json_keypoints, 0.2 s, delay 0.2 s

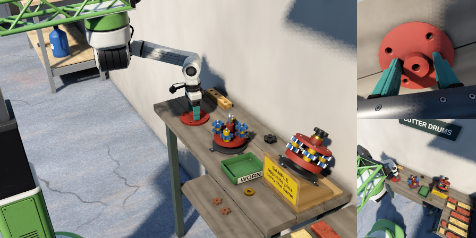R 697 146 23, 0 0 -100, 17 99 0, 55. Base. Camera -23 -1310 990, 34 78 -52, 90 -44 -7
{"arm": {"points": [697.0, 145.7, 143.4, 690.4, 108.8, 23.4, 703.3, 182.9, 23.4]}, "base": [0.0, 0.0, 0.000]}

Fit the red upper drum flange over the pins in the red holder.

{"arm": {"points": [697.0, 145.8, 144.1, 693.9, 128.5, 24.1, 700.0, 163.2, 24.1]}, "base": [0.1, 0.0, 0.000]}
